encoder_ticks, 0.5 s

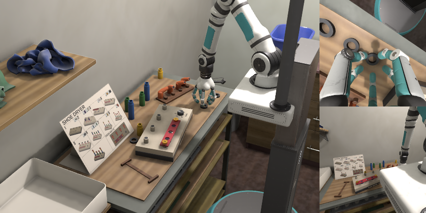R joints 22 38 129 0 13 -87, 410 -141 51, -1 0 -100, 42 91 0, 53, tips 0 -34 146, 33 -11 147, 20 28 147, -20 28 147, -32 -11 147. Torso joints 788. Base. Camera -364 1903 1370, 39 -75 -53, -89 -46 0
2298,2484,3512,2049,2199,1053,53,0,-34,146,33,-11,147,20,28,147,-20,28,147,-32,-11,147,788,0,0,2048

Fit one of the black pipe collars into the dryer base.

2299,2536,3498,2051,2155,1050,35,0,-26,146,22,-7,147,14,20,147,-15,20,147,-21,-7,147,788,0,0,2048
